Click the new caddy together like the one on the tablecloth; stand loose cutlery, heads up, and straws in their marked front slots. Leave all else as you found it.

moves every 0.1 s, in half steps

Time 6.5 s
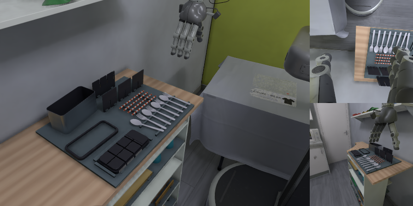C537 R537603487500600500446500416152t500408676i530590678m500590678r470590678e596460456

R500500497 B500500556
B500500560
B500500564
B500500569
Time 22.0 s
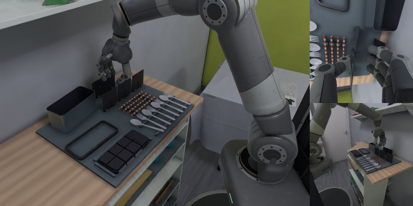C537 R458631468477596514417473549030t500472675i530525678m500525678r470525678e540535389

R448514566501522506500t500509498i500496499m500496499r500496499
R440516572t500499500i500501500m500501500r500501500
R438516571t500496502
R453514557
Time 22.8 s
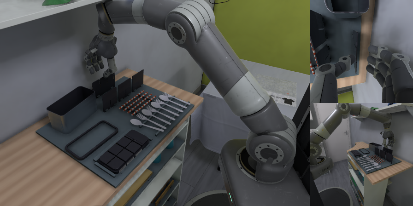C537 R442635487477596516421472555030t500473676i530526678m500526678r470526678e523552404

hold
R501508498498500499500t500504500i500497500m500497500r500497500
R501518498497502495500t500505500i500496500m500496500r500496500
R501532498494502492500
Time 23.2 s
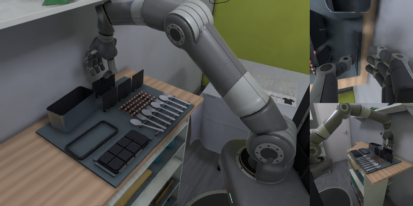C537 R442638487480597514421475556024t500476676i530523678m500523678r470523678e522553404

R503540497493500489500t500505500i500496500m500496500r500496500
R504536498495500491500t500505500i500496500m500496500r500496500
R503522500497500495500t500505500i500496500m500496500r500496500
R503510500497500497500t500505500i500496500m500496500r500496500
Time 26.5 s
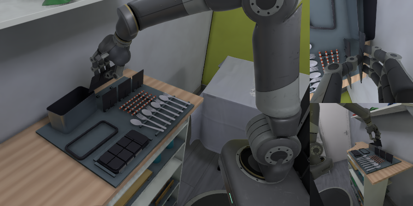C537 R454617450458586529429449549000t500491675i530511677m500511677r470511677e559526375

R517498399490500484500
R521506403490500484500
R525514404489500483500
R530522405489500483500
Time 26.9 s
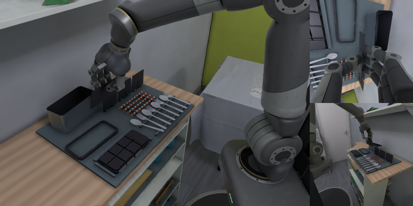C537 R460619428468592522424461553000t500491675i530511677m500511677r470511677e567524372

R532528409489500483500
R533532410489500483500
R533532410489500483500
R533532410490500484500
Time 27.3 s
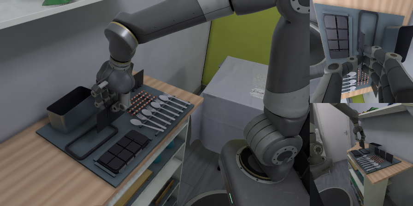C537 R467625407479597514421475555000t500491675i530511677m500511677r470511677e570523371

R532534415490500484500
R526536431490500487500
R519538456494500492500
R509532476497500495500
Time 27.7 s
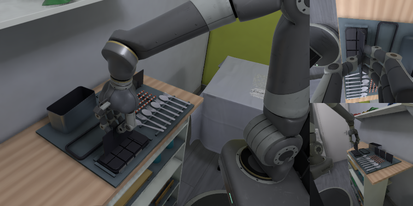C537 R473634392488599509419485556000t500491675i530511677m500511677r470511677e570523370

R502522491
R500514500
hold
hold
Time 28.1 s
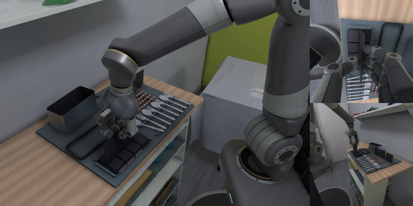C537 R474637391489599508419487557000t500491675i530511677m500511677r470511677e568524369

hold
R500502500
R498504499
R497508500498500499500
R499512502
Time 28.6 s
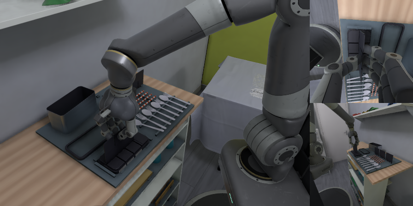C537 R473638391490599508419487557000t500491675i530511677m500511677r470511677e567524369

R500514500
R501514498
R500516500
R500518500
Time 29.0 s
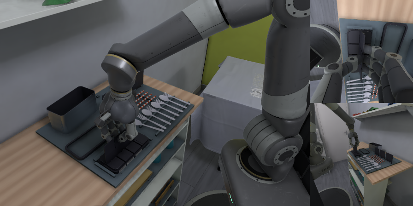C537 R473641391490599508419487557000t500491675i530511677m500511677r470511677e565524369

R500520500t500519490
R500522500
R501520498
R503514500
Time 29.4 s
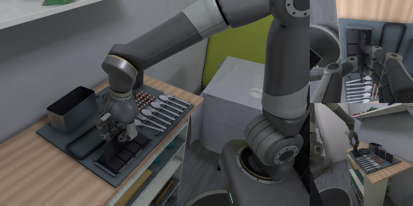C537 R473641391489599508419487557000t500492674i530511677m500511677r470511677e565524369

R501510498
R501508498
R501506498
hold
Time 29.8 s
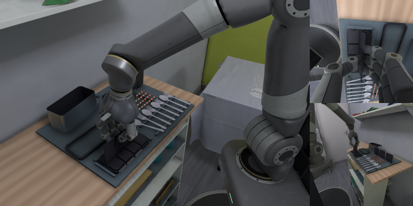C537 R473641391489599508419487557000t500491674i530511677m500511677r470511677e565524369

hold
R500506500t500510495i500494498m500494498r500494498
R500504500t500500499i500499500m500499500r500499500
Rt500499500i500501500m500501500r500501500
R500502500t500498500i500503500m500503500r500503500
R500492500t500497500i500504500m500504500r500504500
R500478500t500489500i500509500m500509500r500509500
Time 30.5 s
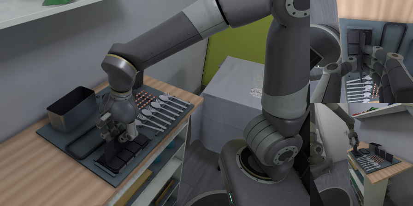C537 R473640391490599507419487557002t500489675i530514677m500514677r470514677e565524369

R500456503t500483500i500513500m500513500r500513500
R498446509t500486501i500509501m500509501r500509501
R493456530
R487474557
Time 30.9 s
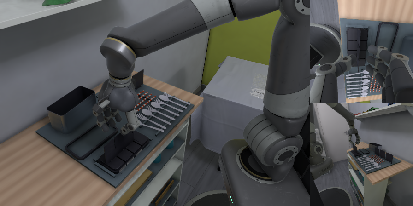C537 R473630394489599507419487557028t500474675i530525678m500525678r470525678e569524370

R480492580502500501500m500501500r500501500
R477504596
R477510603502500501500
R475510604
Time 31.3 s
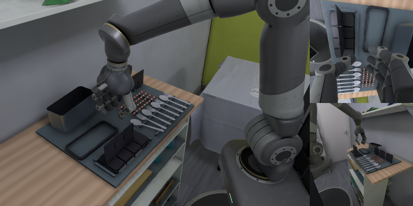C537 R468630414489599508419486557029t500473676i530525678m500526678r470526678e560525372

R477508606502500504500
R475508604
R477508603503500503500
R477510603503500503500
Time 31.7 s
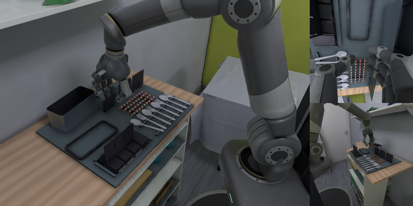C537 R462632437488599509419485556029t500473676i530525678m500526678r470526678e546530377

R477510603e443532533
R479508597502500504500e446534536
R481506576e462526533
R489504551
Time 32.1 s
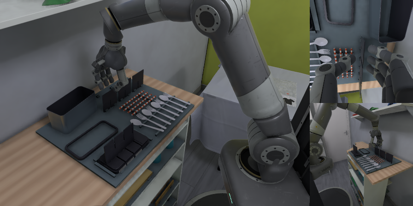C537 R458634458486599509419484556030t500473676i530525678m500526678r470526678e535537385

R495502525
hold
hold
hold
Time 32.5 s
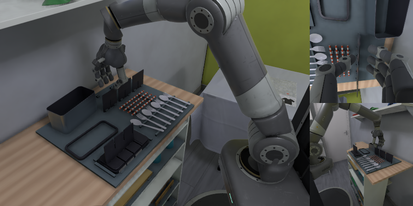C537 R457634461486599509419483556030t500473676i530525678m500526678r470526678e533538387

R498508499t500503500i500495500m500496500r500496500
R498516499502500501500t500504500i500494500m500495500r500495500
R501530498t500504500m500495500
R501536498t500504500i500494500m500495500r500495500
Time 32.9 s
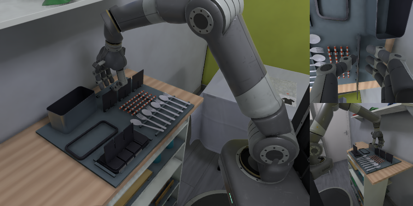C537 R457638461485598510419482556023t500476676i530520678m500522678r470522678e533539387

R500532500502502501500t500504500i500494500m500495500r500495500
R500520500t500504500i500494500m500495500r500495500
R501508498t500504500i500494499m500495500r500495500
Rt500504500i500494499m500495500r500495500
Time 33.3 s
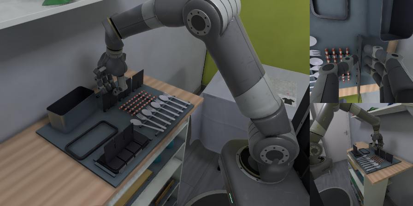C537 R457643461485598511420481557013t500480675i530514678m500516678r470516678e532540387

R500500500t500504500i500495500m500495500r500495500
Rt500504500i500495500m500495500r500495500
Rt500504500i500496500m500495500r500495500
Rt500504500m500495500r500495500
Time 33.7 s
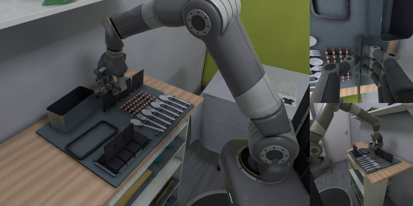C537 R457643461485598511420481557003t500484676i530508678m500511678r470511678e532540387

R500496500t500499500i500499500m500499500r500499500
R501490498t500507497i500495498m500497498r500497498
R501482498t500515493i500491496m500493496r500493496
R501476498t500521489i500488494m500489495r500490495
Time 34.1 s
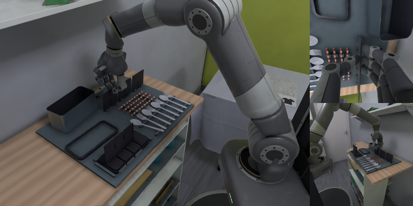C537 R457641461485598511420481557000t500486675i530507678m500508677r470508677e532539387

R501480498
R500488500t500519491i500489495r500490496
R500494500
hold
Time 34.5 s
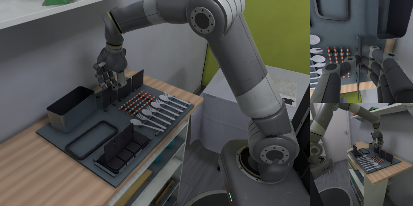C537 R457638461485598511420481556000t500487674i530506677m500508677r470508677e533538386

hold
hold
R509490495503492503500
R520478488508482506500
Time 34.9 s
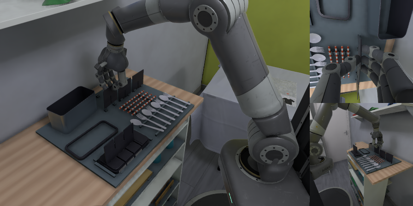C537 R458636460483598512418479553000t500487674i530506677m500508677r470508677e535537386

R532460480514470512500
R542448472517460514500
R547444466517456514500
R545446462515454510500
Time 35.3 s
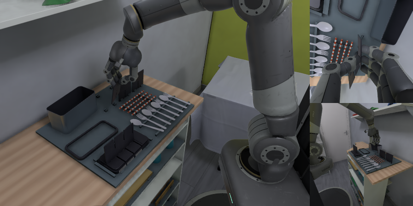C537 R467625454468593517409465522000t500487674i530506677m500508677r470508677e555527381

R538448454510452501500
R535450446505452491500
R530454436500452484500
R524458431500452482500
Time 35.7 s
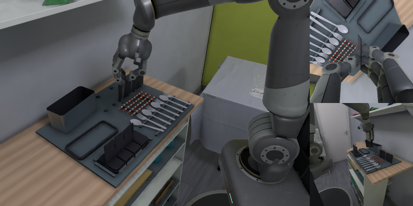C537 R475614441469595509406471485000t500487674i530506677m500508677r470508677e571524377

R515466426500452482500
R505476419498454483500
R495484412496458486500
R485492406496462489500
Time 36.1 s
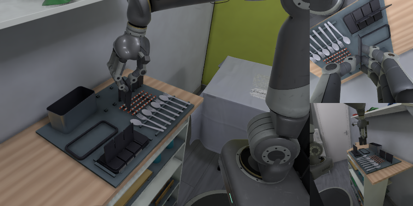C537 R476609422478598499414480454000t500487674i530506677m500508677r470508677e575523374

R476500401496462489500
R471504400497462487500
R470506402496464489500
R472508406496464492500
